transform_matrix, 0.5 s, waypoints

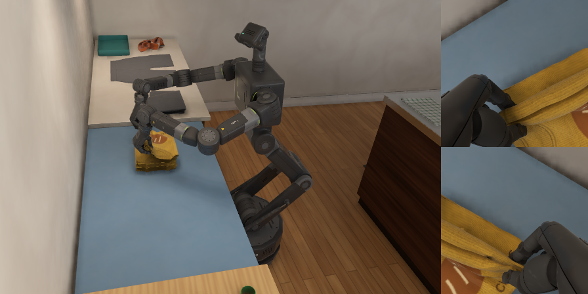R 566 -85 120, -47 22 -85, 87 -1 -48, 3, tips 15 34 126, 21 52 126, 6 53 127, -13 48 122, -28 49 109. L 562 91 118, -48 -20 -85, -87 1 49, 3, tips 15 -34 125, 21 -52 126, 9 -52 126, -13 -47 122, -27 -49 110. Base. Camera 655 1650 1153, -23 -80 -55, -97 24 6
right matrix: 0.110 0.875 -0.472 0.566 0.976 -0.006 0.217 -0.085 0.187 -0.484 -0.855 0.120; gripper: 0.003; thumb: 0.015 0.034 0.126; index: 0.021 0.052 0.126; middle: 0.006 0.053 0.127; ring: -0.013 0.048 0.122; little: -0.028 0.049 0.109
left matrix: 0.090 -0.874 -0.478 0.562 -0.979 0.009 -0.201 0.091 0.180 0.487 -0.855 0.118; gripper: 0.003; thumb: 0.015 -0.034 0.125; index: 0.021 -0.052 0.126; middle: 0.009 -0.052 0.126; ring: -0.013 -0.047 0.122; little: -0.027 -0.049 0.110
base: 0.000 0.000 0.000

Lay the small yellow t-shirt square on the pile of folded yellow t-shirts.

right matrix: 0.124 0.831 -0.542 0.586 0.978 -0.009 0.210 -0.085 0.170 -0.556 -0.814 0.092; gripper: 0.000; thumb: 0.021 0.079 0.102; index: 0.019 0.027 0.114; middle: 0.005 0.039 0.119
left matrix: 0.103 -0.832 -0.545 0.581 -0.980 0.011 -0.201 0.092 0.173 0.554 -0.814 0.091; gripper: 0.000; thumb: 0.020 -0.076 0.103; index: 0.019 -0.029 0.114; middle: 0.005 -0.039 0.119
